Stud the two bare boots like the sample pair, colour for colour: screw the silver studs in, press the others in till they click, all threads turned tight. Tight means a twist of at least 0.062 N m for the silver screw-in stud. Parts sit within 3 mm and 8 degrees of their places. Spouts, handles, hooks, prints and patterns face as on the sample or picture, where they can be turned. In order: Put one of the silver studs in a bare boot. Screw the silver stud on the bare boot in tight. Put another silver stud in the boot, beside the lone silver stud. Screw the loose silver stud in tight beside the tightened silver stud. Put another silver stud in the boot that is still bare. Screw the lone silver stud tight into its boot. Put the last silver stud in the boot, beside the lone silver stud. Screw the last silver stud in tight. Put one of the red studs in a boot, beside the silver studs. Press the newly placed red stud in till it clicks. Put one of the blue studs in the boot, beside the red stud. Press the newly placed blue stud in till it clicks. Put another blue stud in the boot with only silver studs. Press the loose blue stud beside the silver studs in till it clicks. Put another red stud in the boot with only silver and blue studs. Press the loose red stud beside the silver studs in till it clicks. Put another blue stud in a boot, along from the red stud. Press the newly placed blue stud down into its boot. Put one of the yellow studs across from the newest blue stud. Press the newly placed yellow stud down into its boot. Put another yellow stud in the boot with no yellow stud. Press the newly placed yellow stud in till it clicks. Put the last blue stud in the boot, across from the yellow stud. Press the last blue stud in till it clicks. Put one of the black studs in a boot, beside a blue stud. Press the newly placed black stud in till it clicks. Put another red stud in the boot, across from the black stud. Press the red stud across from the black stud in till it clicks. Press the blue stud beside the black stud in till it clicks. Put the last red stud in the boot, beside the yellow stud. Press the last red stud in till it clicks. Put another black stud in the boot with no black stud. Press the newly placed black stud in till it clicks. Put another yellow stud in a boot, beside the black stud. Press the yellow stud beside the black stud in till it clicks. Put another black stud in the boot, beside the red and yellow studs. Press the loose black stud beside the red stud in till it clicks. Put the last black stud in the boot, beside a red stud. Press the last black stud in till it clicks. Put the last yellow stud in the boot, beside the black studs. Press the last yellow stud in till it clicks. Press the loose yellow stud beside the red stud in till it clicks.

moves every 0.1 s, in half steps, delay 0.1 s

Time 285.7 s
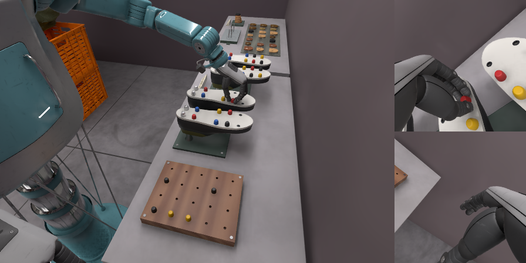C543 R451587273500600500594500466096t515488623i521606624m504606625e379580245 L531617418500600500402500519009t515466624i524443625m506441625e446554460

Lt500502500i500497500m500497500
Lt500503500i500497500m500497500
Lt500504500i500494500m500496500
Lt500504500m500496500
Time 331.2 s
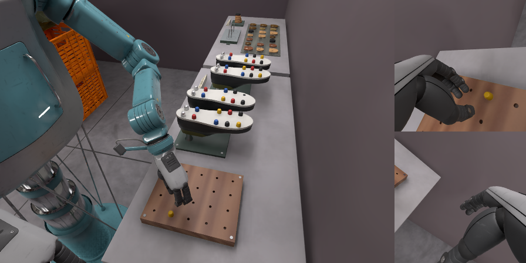C543 R451587273500600500594500466096t515488623i521606624m504606625e379580245 L483633326500600500435500576023t515472624i524435625m506434626e453579418

L485548481
L495538493
L500524500
L500512500
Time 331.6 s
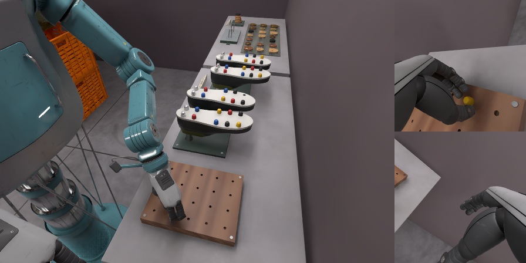C543 R451587273500600500594500466096t515488623i521606624m504606625e379580245 L480643323500600500436500577023t515472624i524435625m506434626e449583412

hold
L500500500
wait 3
L502502501t500495500i500505500m500506500
hold
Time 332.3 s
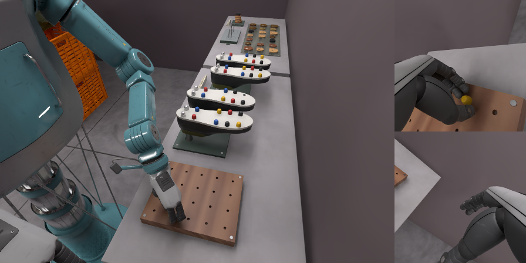C543 R451587273500600500594500466096t515488623i521606624m504606625e379580245 L480643323500600500436500577022t515472624i524435625m506434626e449583412

Lt500495500i500505500m500506500
Lt500495500i500505500m500506500
Lt500496500i500505500m500506500
Lt501500500i500506500m500506500
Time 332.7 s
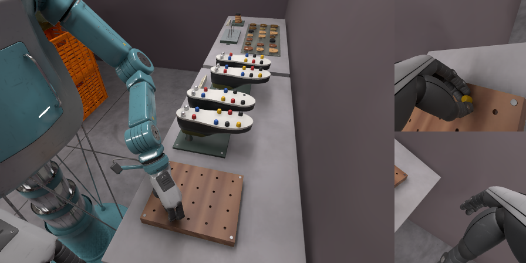C543 R451587273500600500594500466096t515488623i521606624m504606625e379580245 L480643323500600500436500577010t515467625i524441626m507442626e449583412

L500502500t501496499i500502499m500502499
Lt501491497i499502498m500503497
hold
L500500500i499504499m500504498
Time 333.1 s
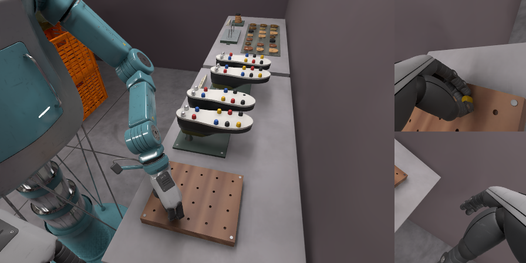C543 R451587273500600500594500466096t515488623i521606624m504606625e379580245 L480643323500600500436500577008t515466624i524443625m507444625e449583412

L500492500t500492498
L502480501e511490506
L507464508e518484514
L512452520
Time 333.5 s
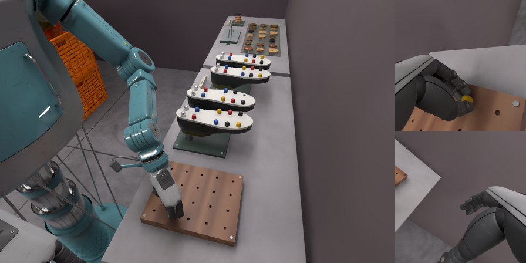C543 R451587273500600500594500466096t515488623i521606624m504606625e379580245 L480640323500600500436500577008t515466624i524443626m507444626e450582413

L525442543500496500500
L537436563499490502500
L547440577499488502500
L551446584502486501500
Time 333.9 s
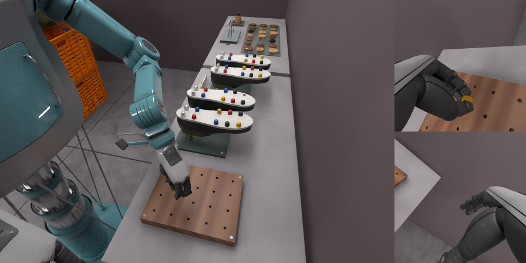C543 R451587273500600500594500466096t515488623i521606624m504606625e379580245 L486628333500600499433501574008t515466624i524443626m507444626e454578421

L553452587502484501500
L553458587500484500500e505456566
L554462590500484500500
L556464591500482500500
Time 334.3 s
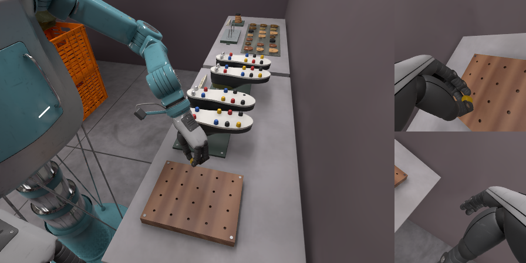C543 R451587273500600500594500466096t515488623i521606624m504606625e379579245 L499617354500600500424500565008t515466624i524443626m507444626e455567439

L556468591500480500500
L556472591502480501500
L557474594502480501500
L557476594500480500500
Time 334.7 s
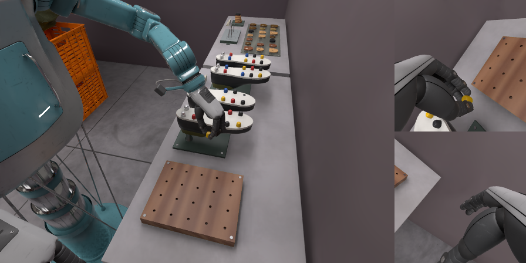C543 R451587273500600500594500466096t515488623i521606624m504606625e379579245 L509612371500600500416500555008t515466624i524443626m507444626e454561448

L557478594500480500500
L557482594501480498500
L558484595501480498500
L558488595500480500500
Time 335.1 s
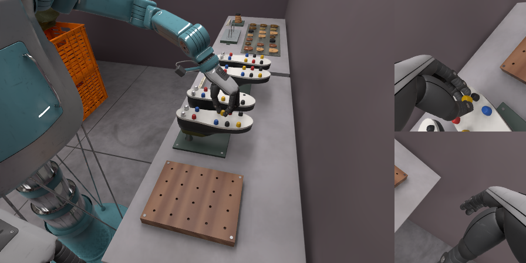C543 R451587273500600500594500466096t515488623i521606624m504606625e379579245 L520607391500600500409500542008t515466624i524443626m507444626e451554456

L560490596500480500500
L558494595500482500500e500476513
L557498596501482498500
L557504594501482498500
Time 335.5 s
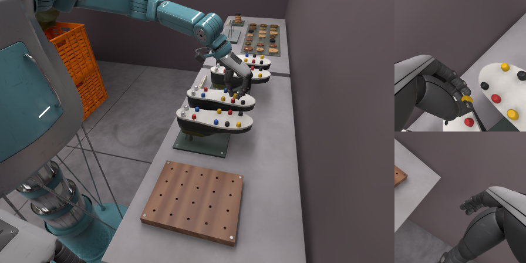C543 R451587273500600500594500466096t515488623i521606624m504606625e379580245 L534606414500600500404500528008t515466624i524443626m507444626e450548460

L551514584500484500500
L541524567500486500500
L527528544500488500500
L512526520502490501500
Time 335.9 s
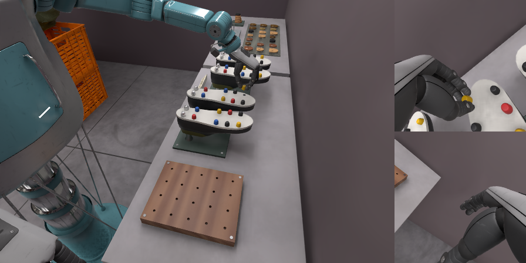C543 R451587273500600500594500466096t515488623i521606624m504606625e379580245 L542609428500600499402500518008t515466624i524443626m507444626e451549459

L503516506503494499500
hold
hold
hold
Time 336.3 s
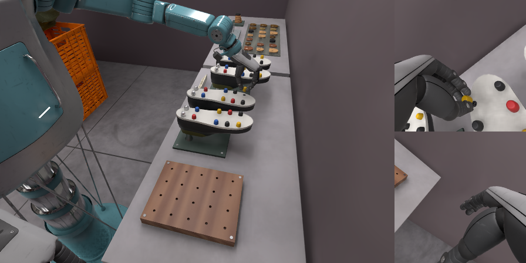C543 R451587273500600500594500466096t515488623i521606624m504606625e379580245 L543612429500600500401500515008t515466624i524443626m507444626e452550457

L502510501
L501520503
L501522503
L502516501
L500512500
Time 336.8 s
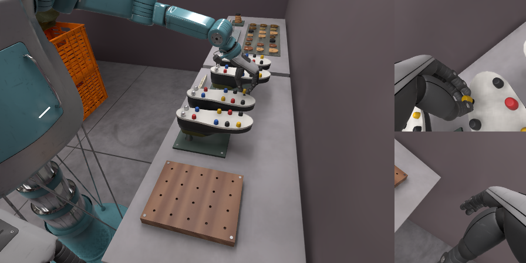C543 R451587273500600500594500466096t515488623i521606624m504606625e379580245 L543615430500600500401500515008t515466624i524443626m507444626e452552456

L498510499
L500506500
hold
hold
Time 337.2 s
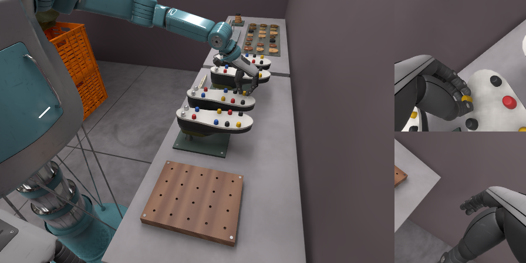C543 R451587273500600500594500466096t515488623i521606624m504606625e379580245 L543617430500600500401500515008t515466624i524443626m507444626e452553456

Lt500496499i500502499m500502499
Lt500499500i500500501m500500501
Lt500501500i500499500m500499500
Lt500502500i500498500m500498500
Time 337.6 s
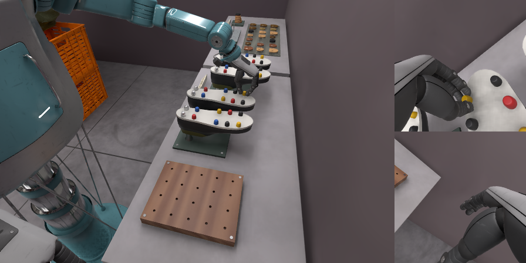C543 R451587273500600500594500466096t515488623i521606624m504606625e379580245 L543617430500600500401500515009t515467625i524442626m507443626e452553456

Lt500502499i500497499m500497499
Lt500503500i500497500m500497500
Lt500505500i500493500m500492500
Lt500503500i500495500m500494500
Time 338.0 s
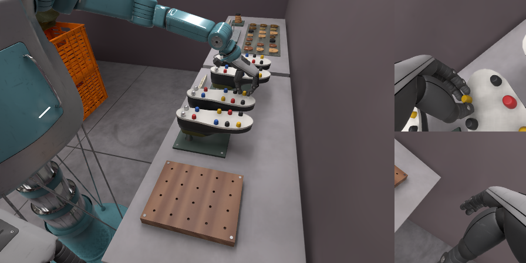C543 R451587273500600500594500466096t515488623i521606624m504606625e379580245 L543617430500600500401500515015t515469624i524439626m507440626e452553456

Lm499496500
hold
L500494500
L500482500
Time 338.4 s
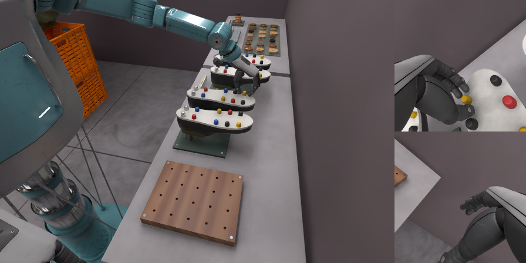C543 R451587273500600500594500466096t515488623i521606624m504606625e379580245 L543617430500600500401500515022t515471624i524434626m506434626e452553456

L504474500
L511476497
L518484496
L525496495
